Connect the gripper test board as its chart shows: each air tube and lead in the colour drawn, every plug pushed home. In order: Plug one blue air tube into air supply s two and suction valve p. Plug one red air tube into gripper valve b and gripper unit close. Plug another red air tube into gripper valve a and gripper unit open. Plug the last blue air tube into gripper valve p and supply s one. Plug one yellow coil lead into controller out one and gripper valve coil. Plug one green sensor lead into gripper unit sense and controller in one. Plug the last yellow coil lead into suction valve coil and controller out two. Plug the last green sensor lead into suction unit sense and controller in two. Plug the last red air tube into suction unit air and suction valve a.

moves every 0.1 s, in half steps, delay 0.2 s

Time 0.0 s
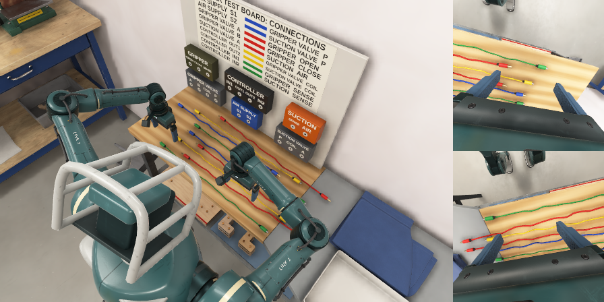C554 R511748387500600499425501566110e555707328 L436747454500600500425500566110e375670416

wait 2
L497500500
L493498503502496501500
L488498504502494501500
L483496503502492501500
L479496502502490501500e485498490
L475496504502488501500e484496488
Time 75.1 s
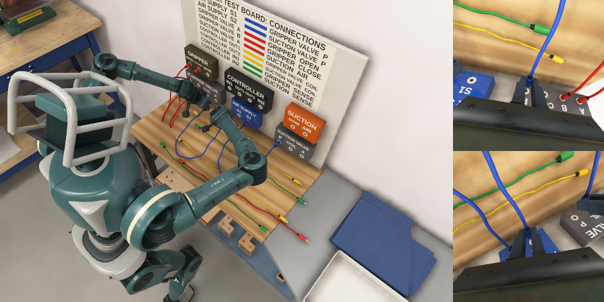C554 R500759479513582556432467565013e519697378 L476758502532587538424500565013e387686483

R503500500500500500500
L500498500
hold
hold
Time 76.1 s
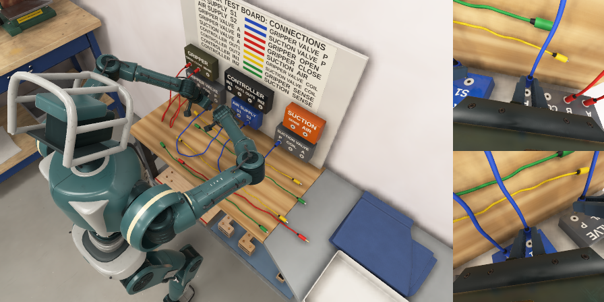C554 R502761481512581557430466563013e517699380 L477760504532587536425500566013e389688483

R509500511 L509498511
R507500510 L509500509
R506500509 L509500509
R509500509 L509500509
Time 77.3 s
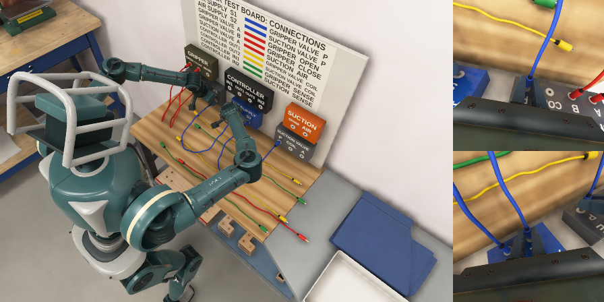C554 R508761485511582557430466562013e516701382 L481760511530589534425500566013e393690482

R514500515 L514500515
R517500517 L517500517
R517502517 L517500517
R517502517 L516500516
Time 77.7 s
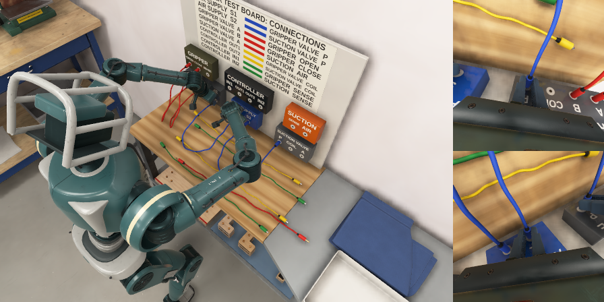C554 R509761486510582556430466563013e515701383 L482760512530589534425500566013e395691481

hold
hold
R505500503 L505500503
R501500498 L500500500
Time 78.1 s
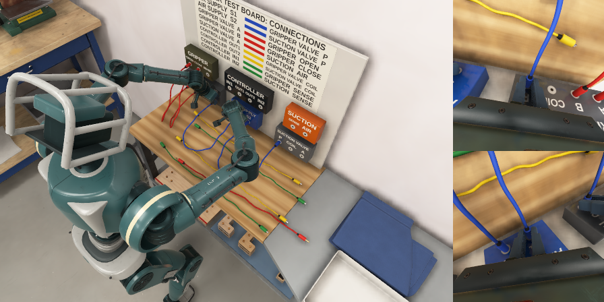C554 R509761487510582556430466563013e514702384 L483760513529590533425500566013e396692481

R500500497 L498500499
hold
hold
hold
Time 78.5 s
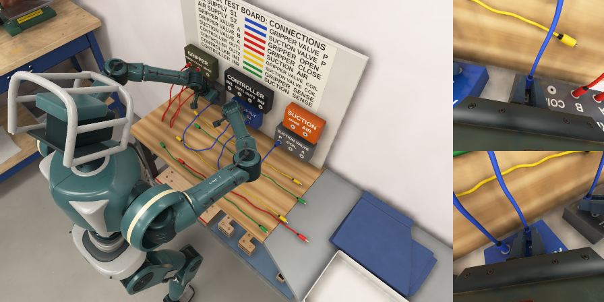C554 R509761487511581557430466562013e515701383 L483760513530589534425500566013e395691481

hold
hold
L498498499
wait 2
R500500497500500500514 L498498499499500502515
R500500497500500500511 L498498499499500502511e504490498
L500498497500500500500e503494500
L500500500e500498500
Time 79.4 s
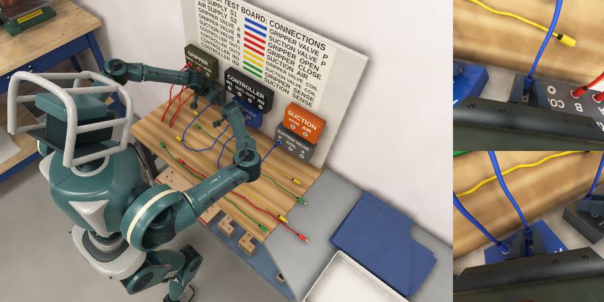C554 R509761487511581557430466562021e515701383 L482759513530589534425500566023e395691481

hold
hold
hold
hold
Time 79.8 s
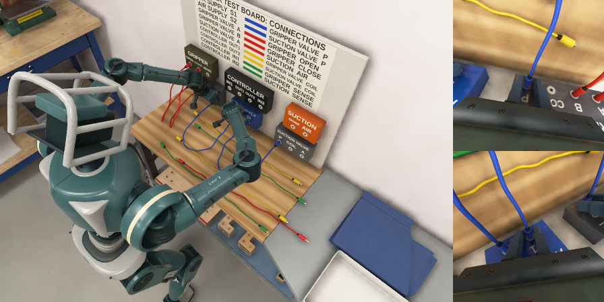C554 R509761487511581557430466562024e515701383 L482760513530589534425500566024e395690481

hold
R498478486498502499500 L493476490
R496456465498504499500 L485454480500496500500
R502446438498516496500 L484446467501486498500
R513454416495528497500 L490456459500476500500
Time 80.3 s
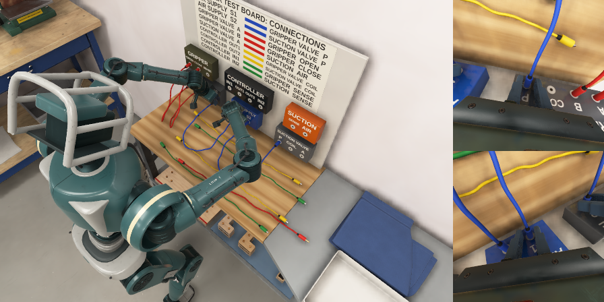C554 R509760486511582556430466563024e516700382 L482758512530589534425500566024e394689481

R523468406493536495500 L498472454502470501500
R530482403492538494500 L502486452503466500500
R532492403491540496500 L500496451501466498500e533480484
R534498401491540496500 L499500450500466500500
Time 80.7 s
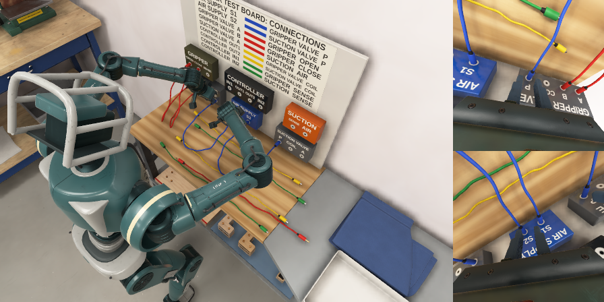C554 R512750470523583552441470575024e523692371 L480749504525589538416500554024e394683481

R536504398491540496500 L498500447500466500500
R539510393490540497500 L497504442500466500500
R541512394490540497500 L496504443503464500500
R542514393490540497500 L494506439503464500500
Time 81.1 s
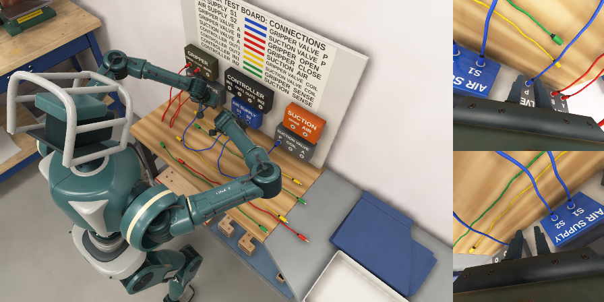C554 R519749449539584538464476590024e527688361 L480748493515588544405500532024e401680477

R541518391488540499500 L492506438500466500500
R541518391490540500500 L492506438500466500500
R542520393490540500500e507500441 L492508435502466501500e540498472
R542520393490540500500 L490508434502466501500
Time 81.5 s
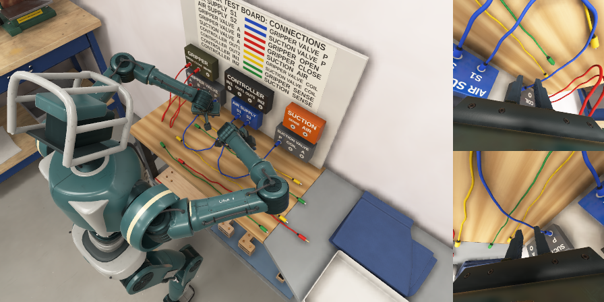C554 R527752427548585520490483598024e531689349 L479749480503588548400500507024e408680473

R541520394489540502500 L490506434502466501500
R540520396489540502500 L490508434500468500500
R539522397490538503500 L492508433500468500500
R540524399490538503500 L489508429502468501500
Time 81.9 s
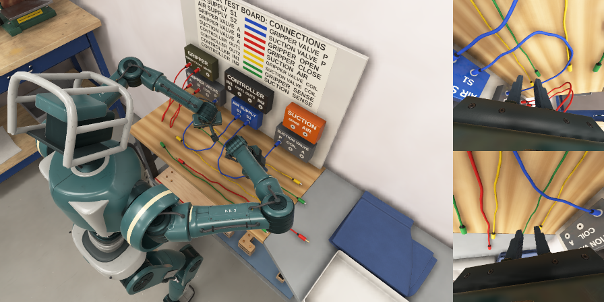C554 R536756404551586499519490598024e532689336 L477751466491587548402500482024e417680467

R541528401490538503500 L489508423502466501500e538508463
R537532411492536504500 L489510423502466501500
R529534435495528504500 L490508434502470501500
R522534459496518502500 L491508447500478500500
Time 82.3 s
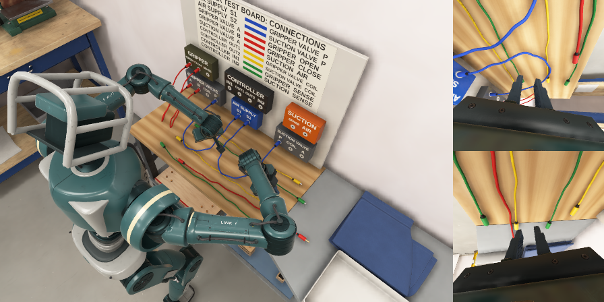C554 R545761383546587480545497589024e532692323 L475752451479587545409500459024e424683461

R510520483497508500500 L496504470500488500500
R502508494 L499502492500496500500
R500500500500500500500 L500500500
hold
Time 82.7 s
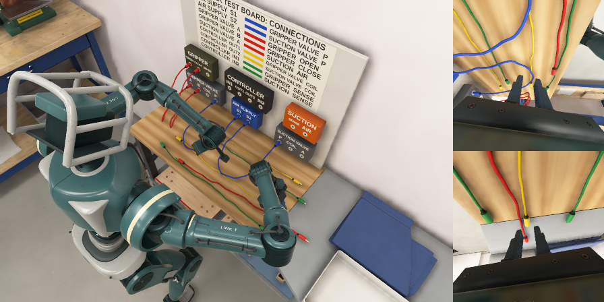C554 R549767373541587471558500581024e531694318 L474754440472586542417500444024e429685456

hold
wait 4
R509502494500500500495
R518508486500502500485
R530514475
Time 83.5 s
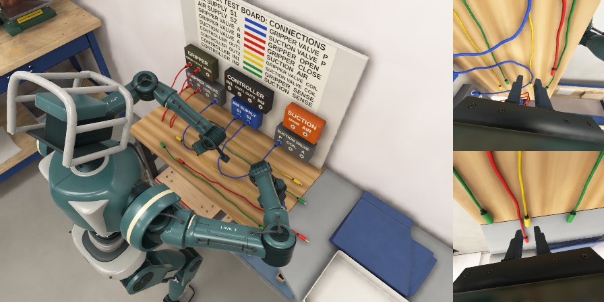C554 R549767373541587471558500581024e531694318 L474754440472586542417500444024e429685456

R539518469500502500486
R536522470
R527526475
R516528487501502498500
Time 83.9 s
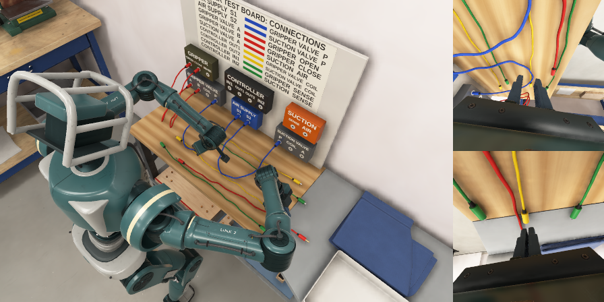C554 R555769369540587470559500581000e530695314 L474754440472586542417500444024e429685456

R505528496501500498508
R500520500500500500500
R498510499500500500514
R497504500
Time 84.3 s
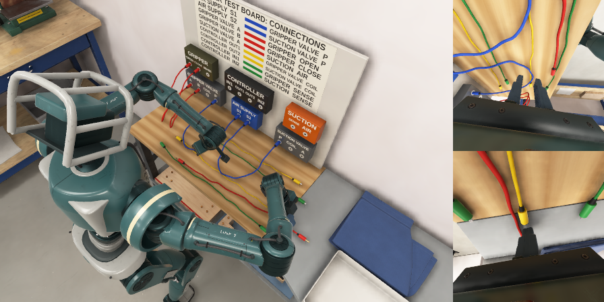C554 R559775365540587470560500580002e530697313 L474754440472586542417500444024e429685456

R496502499500500500511
R493500503
R489500505
R484500513e504496512
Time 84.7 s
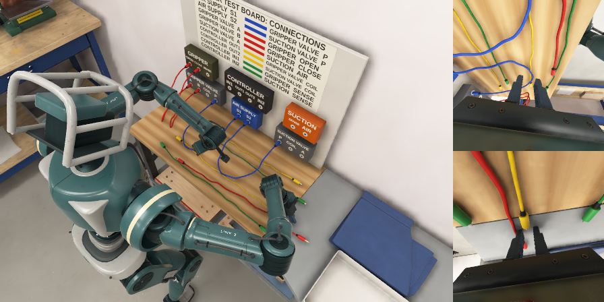C554 R559777365540587470560500580025e530697314 L474754440472586542417500444024e429685456

R477500518e506492519
R474500523e505496523
R475500524
R480500520
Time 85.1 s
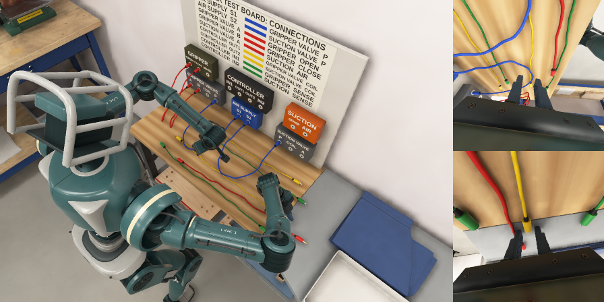C554 R556777367540586470560500580026e531696316 L474754440472586542417500444024e429685456

R485500514
hold
hold
hold
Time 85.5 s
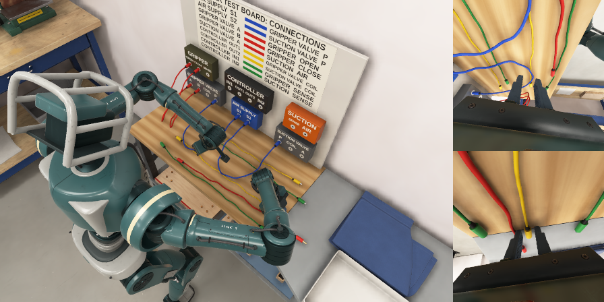C554 R551777372540586470560500580026e531697320 L474754440472586542417500444024e429685456

R500500500500500500474
hold
hold
hold
hold
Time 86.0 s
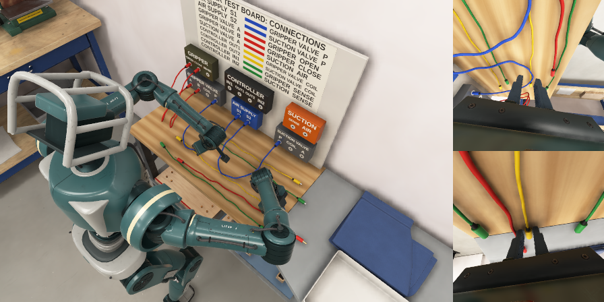C554 R551776372540587470560500580015e531697320 L474754440472586542417500444024e429685456

hold
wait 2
R501474498 L502502501
R506446495 L503506502500500500504
R526430474500498500500 L505514503
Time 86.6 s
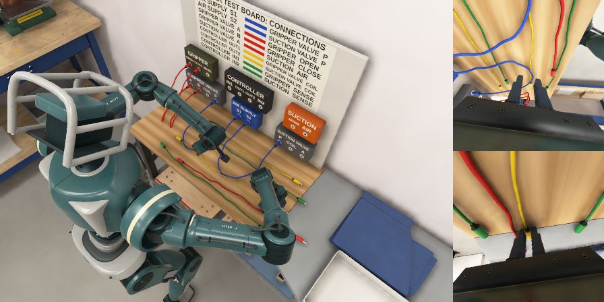C554 R551776372540586470560500580012e531697320 L474754440472586542417500444024e429685456

R548432450500496500500 L508524506
R564438435500494500500 L508528506500500500497
R570442429500492500500 L508530503
R567444430498492499500 L501532498500498497500
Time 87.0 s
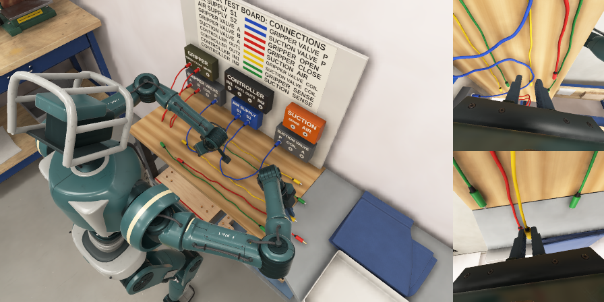C554 R558762365541587472558500582012e529693311 L475758441472586541417500444026e430687455

R565446433498494499500 L495534497
R554454445498496499500 L492528494
R542466459 L490522493e500506500
R523482477500498500500 L495512494500500500504e501502498
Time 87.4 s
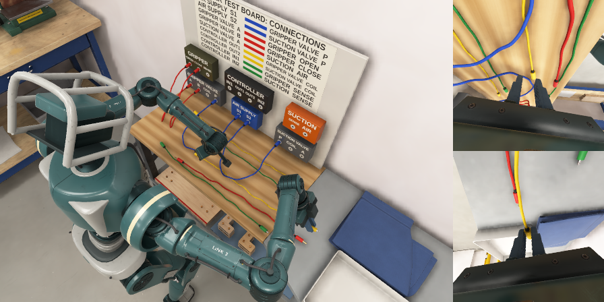C554 R572751351542587473554500584012e523693297 L475764441472587541418500443025e430691455

Le501500498
hold
R499500502 L499500502500500500497
hold
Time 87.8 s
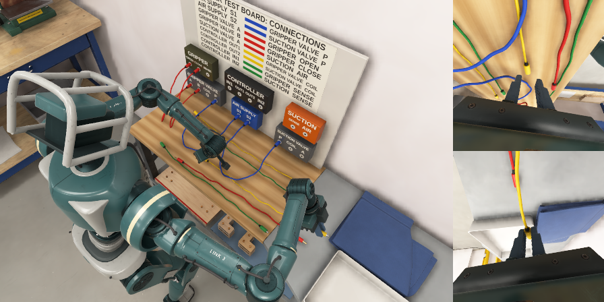C554 R576747347542587474553500585012e521693293 L474766440472587541418500443029e431692455

hold
hold
hold
hold
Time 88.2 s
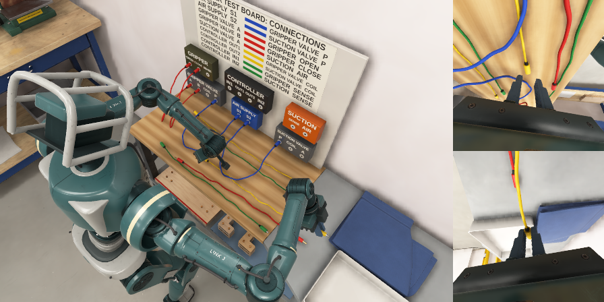C554 R576747347542587474553500585012e521693293 L474766440472587541418500443026e430692455

hold
L502508504500494500500
L503518507500488500500
L503530507499486502500
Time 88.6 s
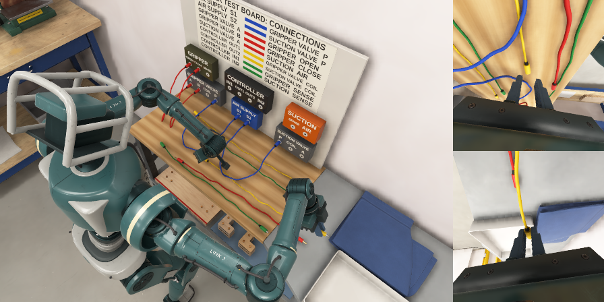C554 R576747347542587474553500585012e521693293 L474766440472587541418500443026e430692455

L504534505499488502500
L502532504500492500500
L502526501
L500516500
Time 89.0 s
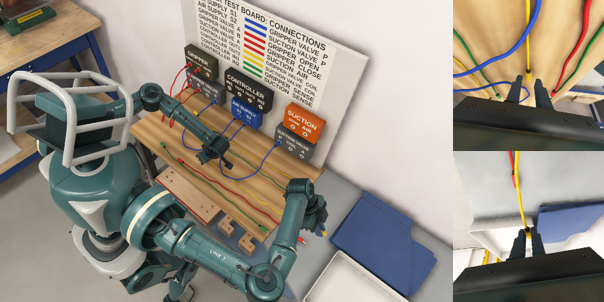C554 R576747347542587474553500585012e521693293 L475773442467587538423499436026e431697454

hold
hold
L500500500500500500474
hold
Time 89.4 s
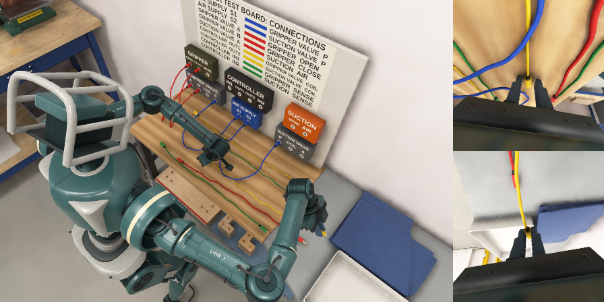C554 R576747347542587474553500585012e521693293 L475775442467587538424500435026e432699453

hold
hold
hold
hold
